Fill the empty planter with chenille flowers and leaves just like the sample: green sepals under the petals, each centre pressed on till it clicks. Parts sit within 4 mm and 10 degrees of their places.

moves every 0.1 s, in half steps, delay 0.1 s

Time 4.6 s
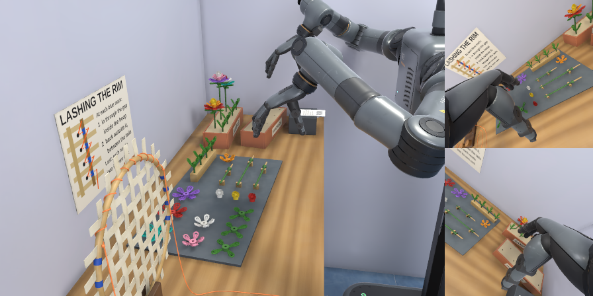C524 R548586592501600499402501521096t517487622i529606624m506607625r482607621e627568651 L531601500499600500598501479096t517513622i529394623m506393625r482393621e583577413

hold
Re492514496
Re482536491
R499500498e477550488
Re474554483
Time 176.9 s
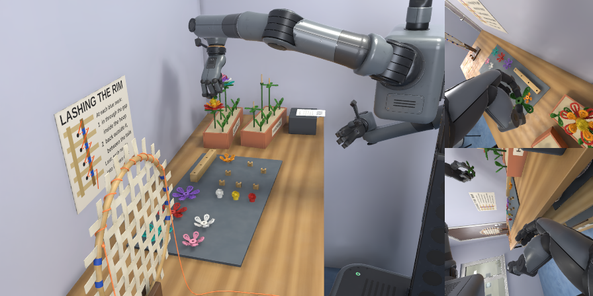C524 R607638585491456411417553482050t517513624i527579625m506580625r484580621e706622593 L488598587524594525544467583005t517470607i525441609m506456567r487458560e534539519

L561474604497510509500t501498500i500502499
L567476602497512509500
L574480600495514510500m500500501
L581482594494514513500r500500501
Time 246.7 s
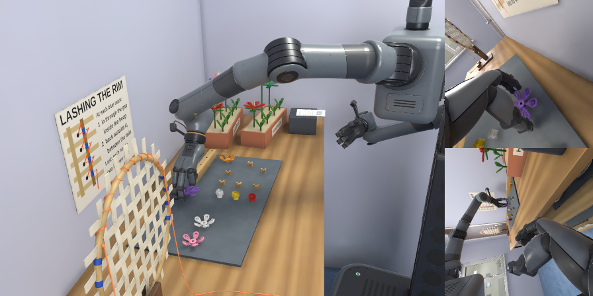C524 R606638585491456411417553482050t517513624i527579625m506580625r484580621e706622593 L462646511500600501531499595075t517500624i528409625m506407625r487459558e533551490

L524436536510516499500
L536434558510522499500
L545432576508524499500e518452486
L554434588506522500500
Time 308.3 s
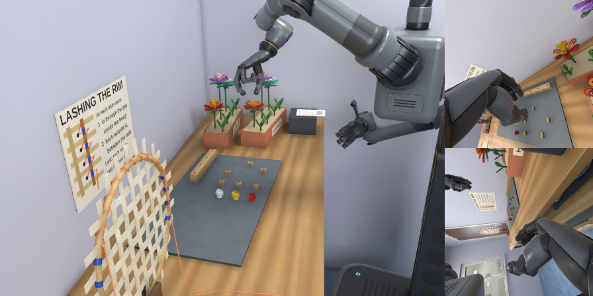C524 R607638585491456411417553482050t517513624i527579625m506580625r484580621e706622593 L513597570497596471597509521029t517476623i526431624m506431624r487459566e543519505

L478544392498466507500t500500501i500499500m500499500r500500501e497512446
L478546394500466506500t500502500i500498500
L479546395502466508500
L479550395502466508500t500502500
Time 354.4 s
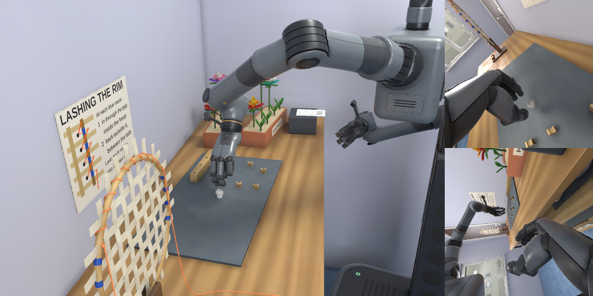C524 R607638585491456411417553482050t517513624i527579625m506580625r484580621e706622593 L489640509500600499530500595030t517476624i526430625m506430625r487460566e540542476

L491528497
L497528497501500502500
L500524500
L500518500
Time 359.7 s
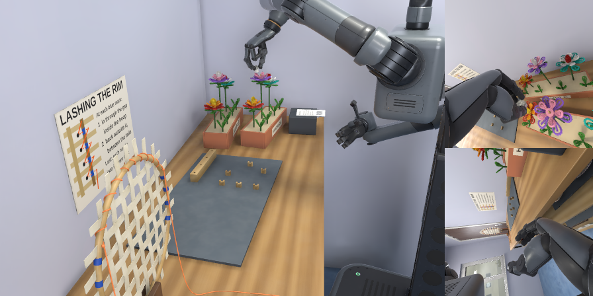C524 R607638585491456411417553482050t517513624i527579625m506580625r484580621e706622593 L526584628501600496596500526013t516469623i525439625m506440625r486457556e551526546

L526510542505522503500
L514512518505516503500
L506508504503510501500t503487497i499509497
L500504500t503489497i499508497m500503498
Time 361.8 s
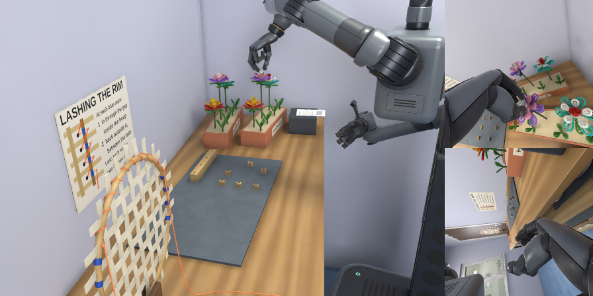C524 R607638585491456411417553482050t517513624i527579625m506580625r484580621e706622593 L529589637502600502599498511013t517470624i525439625m506440625r486457556e552528550

L500504500
L502504499
L500504500
L500504500
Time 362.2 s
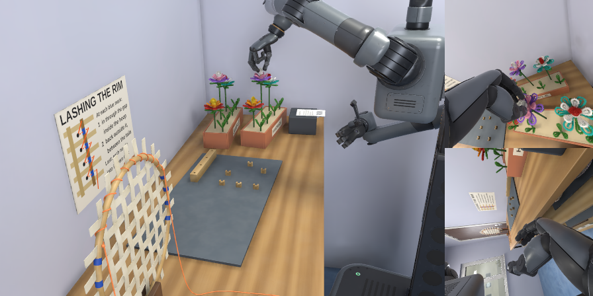C524 R607638585491456411417553482050t517513624i527579625m506580625r484580621e706622593 L529590637502600502599498511013t517470624i525439625m506440625r486457556e552529550

L501504497
L504504494
L504504494
L503504495
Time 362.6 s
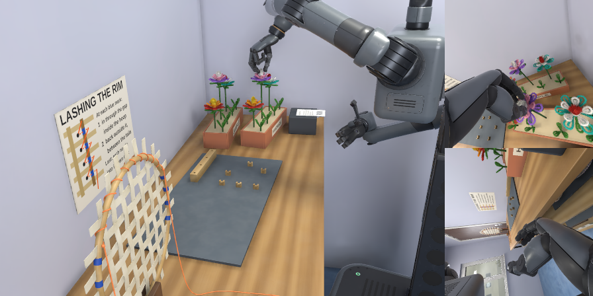C524 R607638585491456411417553482050t517513624i527579625m506580625r484580621e706622593 L530591636502600502599498511013t517470624i525439625m506440625r486457556e551529549

L501504497t501489497m500503499
hold
hold
hold
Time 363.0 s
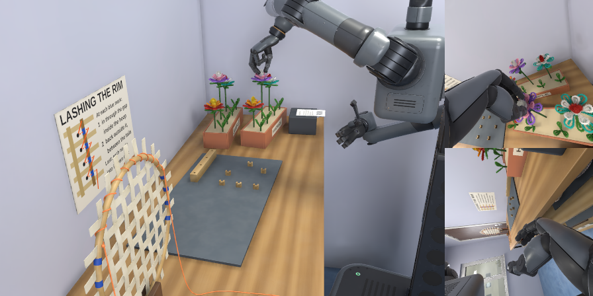C524 R607638585491456411417553482050t517513624i527579625m506580625r484580621e706622593 L530591636502600502599498511013t516470624i525439625m506440625r486457556e551529549

L500508500t502484495i499511496m500506497
L500514500t503480493i499513495m500508496
L502518499t503478493i499514495
L500522500t504475491i499515494m500509496
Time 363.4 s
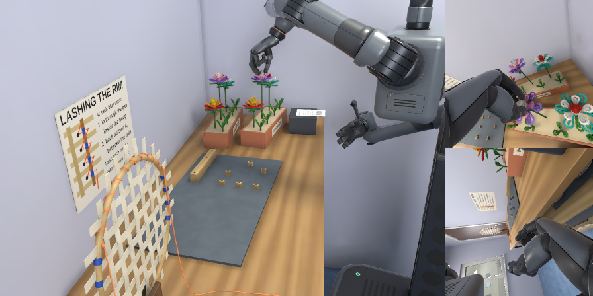C524 R607638585491456411417553482050t517513624i527579625m506580625r484580621e706622593 L530592636502600502599498511012t516470623i525440624m506441624r486457556e551529549

L498522501t504472490i499516494m500510496
L498518501t505471489i499517494
L498512501
L498506501i499517493
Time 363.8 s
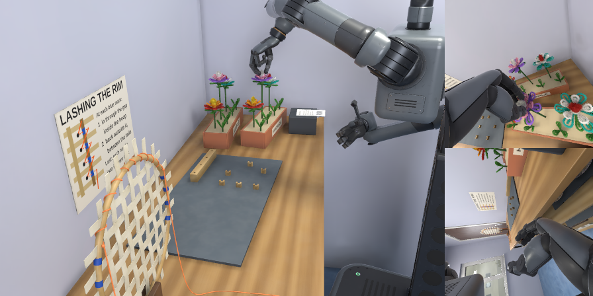C524 R607638585491456411417553482050t517513624i527579625m506580625r484580621e706622593 L530592636502600502599498511012t515469623i525441625m506441624r486457556e551529549

L498502501
L498500501
L500500500
hold
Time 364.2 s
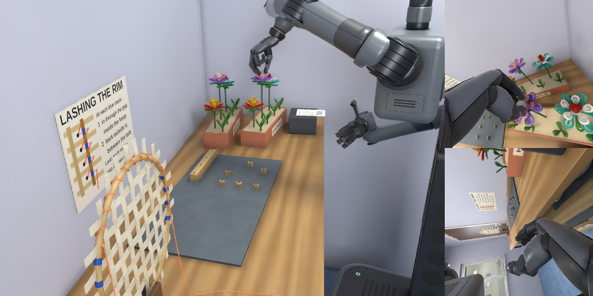C524 R607638585491456411417553482050t517513624i527579625m506580625r484580621e706622593 L530592636502600502599498511012t515469623i525441624m506441624r486457556e551529549

Lt505477492i499513495m500507497
Lt505479493i499512495m500506497
Lt505482494i499511496m500505498
Lt504486496i499509497m500503499
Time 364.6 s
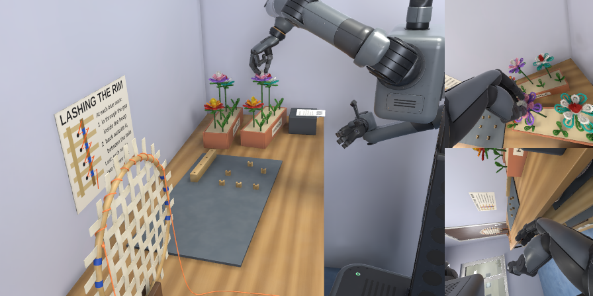C524 R607638585491456411417553482050t517513624i527579625m506580625r484580621e706622593 L530592636502600502599498511012t516470624i525440625m506441624r486457556e551529549

Lt503490498i499507498m500501500
Lt502492498i500506498
Lt502493499i500505499m500501500
Lt501494499i500504499m500500499r500500501
Lt501495499r500500502
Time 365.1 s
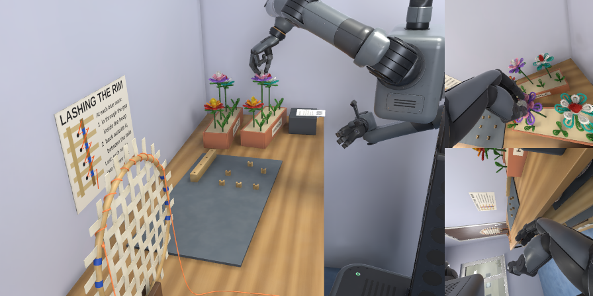C524 R607638585491456411417553482050t517513624i527579625m506580625r484580621e706622593 L530592636502600502599498511014t517471624i525439625m506440625r486457557e551529549

Lr500501503
Li500504499
Lr500501502
hold
L499500498t501495499r500500501
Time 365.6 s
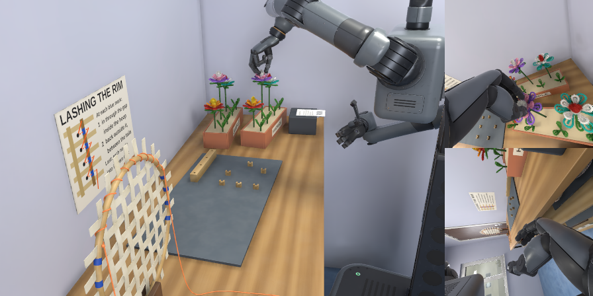C524 R607638585491456411417553482050t517513624i527579625m506580625r484580621e706622593 L530592636502600502599498511015t517471624i525439625m506440624r487459560e551529549

L501500496
L503500491
Lt501496499m500501500r500500501
hold
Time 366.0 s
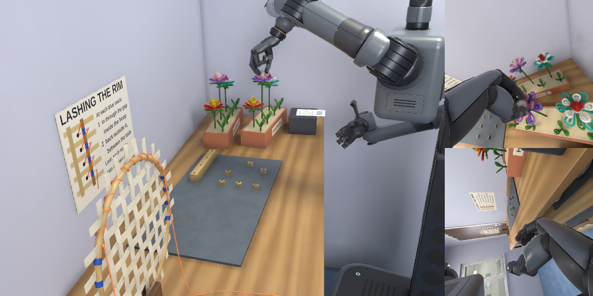C524 R607638585491456411417553482050t517513624i527579625m506580625r484580621e706622593 L531592635502600502599498511015t517471624i525439625m506440624r487459561e550528548

L497502505i500503499
L497502509
L497500509
L497500509
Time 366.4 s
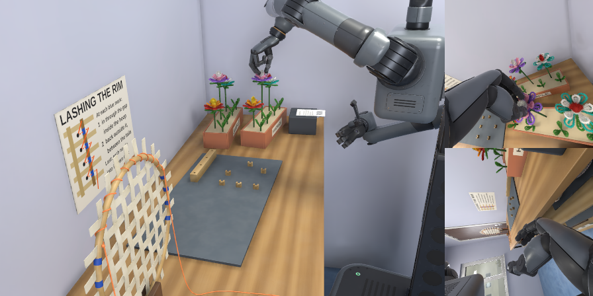C524 R607638585491456411417553482050t517513624i527579625m506580625r484580621e706622593 L530592636502600502599498511015t517471624i525439625m506440624r487459561e551529549

hold
hold
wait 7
Lt500498499i500502499
Lt499500500i500501500m500501500
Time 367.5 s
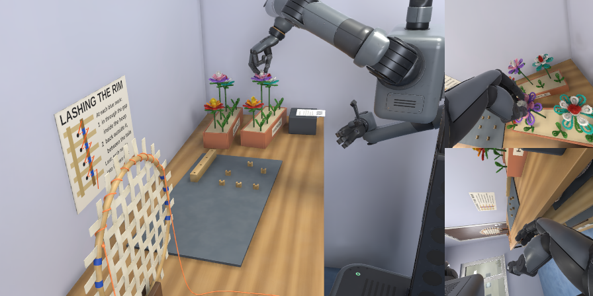C524 R607638585491456411417553482050t517513624i527579625m506580625r484580621e706622593 L530592637502600502599498511015t517471624i525439625m506440624r487459561e551529550

Lt500501500i500499500m500499500
Lt500502500i500498500m500498500
Lt501502500i500497500m500497500
Lm500497500
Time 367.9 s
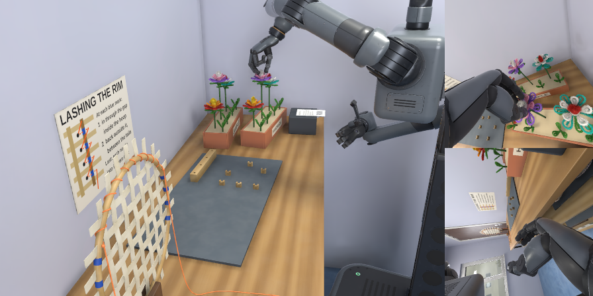C524 R607638585491456411417553482050t517513624i527579625m506580625r484580621e706622593 L530592637502600502599498511019t516473624i525437625m506438624r487459561e551529550

Lt501500500i500497500r500500501
Lt500498500m500498500r500501503
Li500499500r500501504
L500496500r500501504
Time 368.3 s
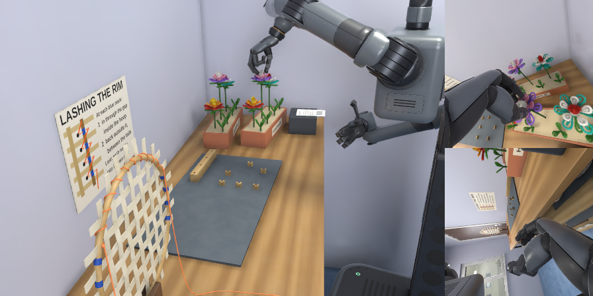C524 R607638585491456411417553482050t517513624i527579625m506580625r484580621e706622593 L530592637502600502599498511021t517473624i525435625m506436624r487459564e551529550

L500490500t500499500
L500484500
L500478500
L500472500
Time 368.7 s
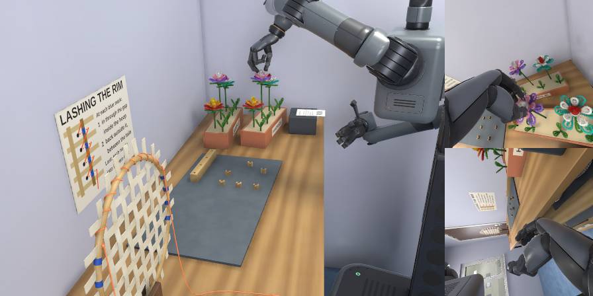C524 R607638585491456411417553482050t517513624i527579625m506580625r484580621e706622593 L530589637502600502599498511020t517472624i525435625m506435624r487460566e552528550

L500474500
L500484500
hold
hold
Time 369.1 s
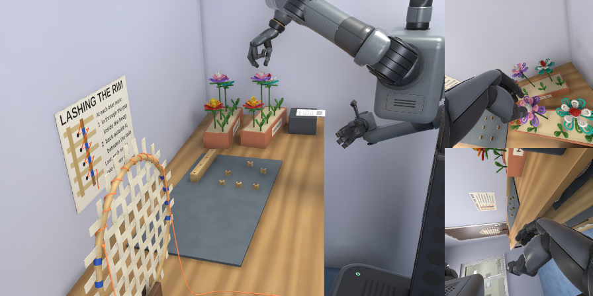C524 R607638585491456411417553482050t517513624i527579625m506580625r484580621e706622593 L530585637502600502599498511020t517472624i525435625m506435624r487460566e552527549

hold
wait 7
L511490490t500505499i500495499m500495500
L525482479t500510500i501490500m500489501
L540480466t500515500i501485500m500485500
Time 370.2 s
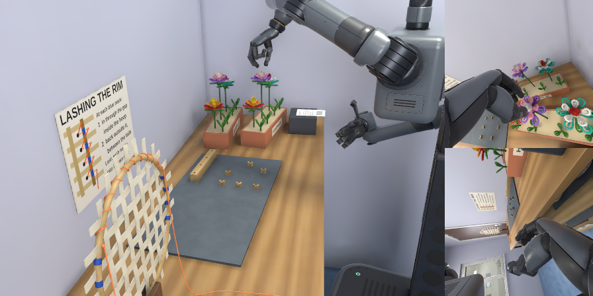C524 R606638585491456411417553482050t517513624i527579625m506580625r484580621e706622593 L532584636502600502599498511024t517474624i525433624m506433624r487460566e552525547

L553482456t500516500i501485500m500484500
L565482447
L575482444e507464464
L569480453i500498500
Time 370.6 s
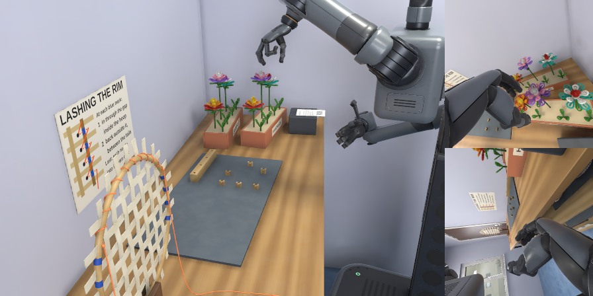C524 R607638585491456411417553482050t517513624i527579625m506580625r484580621e706622593 L544580626502600502599498511058t517490624i527416625m506416625r487460566e552518539

L555478463498500501500
L536476476
L521480487497500499500
L509488495
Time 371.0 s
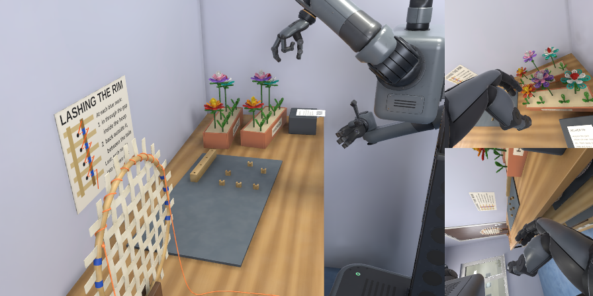C524 R607638585491456411417553482050t517513624i527579625m506580625r484580621e706622593 L555575618501600502599499511060t517492624i527415625m506415625r487460566e554514536

hold
hold
hold
hold
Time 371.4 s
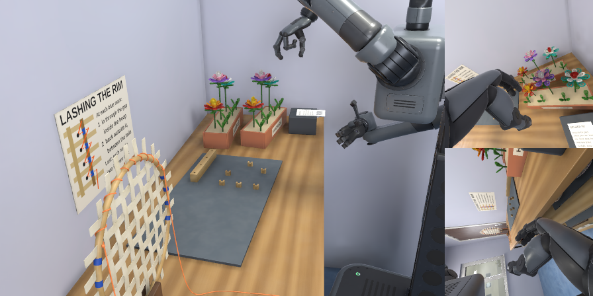C524 R607638585491456411417553482050t517513624i527579625m506580625r484580621e706622593 L555574618501600501599499511060t517492624i527415625m506415625r487460566e554514536

hold
hold
hold
hold
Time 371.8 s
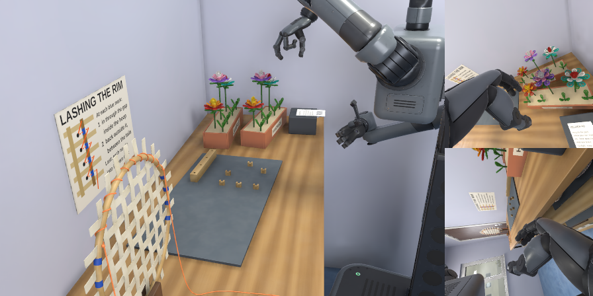C524 R607638585491456411417553482050t517513624i527579625m506580625r484580621e706622593 L555574618501600501599499511060t517492624i527415625m506415625r487460566e554514536

hold
hold
hold
hold
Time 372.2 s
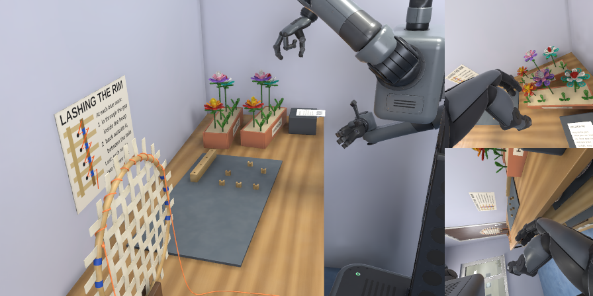C524 R607638585491456411417553482050t517513624i527579625m506580625r484580621e706622593 L555574618501600501599499511060t517492624i527415625m506415625r487460566e554514536

done
